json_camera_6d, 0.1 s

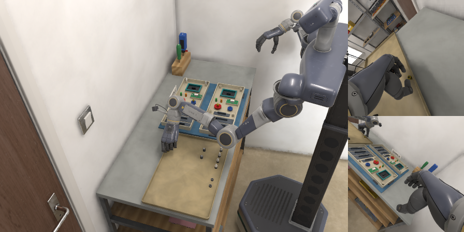R 524 -373 1884, -16 82 55, -99 -12 -11, 66, tips 14 6 125, 21 87 126, 4 87 125, -12 88 122, -28 89 109. L -30 159 1634, 5 75 66, 32 -64 70, 11, tips 18 -28 106, 17 -66 108, 6 -43 74, -10 -40 66, -22 -39 60. Base. Camera 1228, -5 -75 -66
{"right": {"position": [0.524, -0.373, 1.884], "rotation": [0.026, 0.556, -0.831, -0.987, -0.117, -0.109], "gripper": 0.066, "thumb": [0.014, 0.006, 0.125], "index": [0.021, 0.087, 0.126], "middle": [0.004, 0.087, 0.125], "ring": [-0.012, 0.088, 0.122], "little": [-0.028, 0.089, 0.109]}, "left": {"position": [-0.030, 0.159, 1.634], "rotation": [-0.945, -0.178, 0.276, 0.324, -0.642, 0.695], "gripper": 0.011, "thumb": [0.018, -0.028, 0.106], "index": [0.017, -0.066, 0.108], "middle": [0.006, -0.043, 0.074], "ring": [-0.010, -0.040, 0.066], "little": [-0.022, -0.039, 0.060]}, "base": [0.000, 0.000, 0.000]}

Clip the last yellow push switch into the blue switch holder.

{"right": {"position": [0.524, -0.373, 1.884], "rotation": [0.026, 0.556, -0.831, -0.987, -0.117, -0.109], "gripper": 0.066, "thumb": [0.015, 0.006, 0.125], "index": [0.021, 0.087, 0.126], "middle": [0.004, 0.087, 0.125], "ring": [-0.012, 0.089, 0.122], "little": [-0.027, 0.090, 0.109]}, "left": {"position": [-0.029, 0.164, 1.636], "rotation": [-0.944, -0.179, 0.276, 0.325, -0.642, 0.695], "gripper": 0.011, "thumb": [0.017, -0.028, 0.106], "index": [0.017, -0.065, 0.108], "middle": [0.006, -0.043, 0.074], "ring": [-0.010, -0.040, 0.065], "little": [-0.021, -0.039, 0.060]}, "base": [0.000, 0.000, 0.000]}
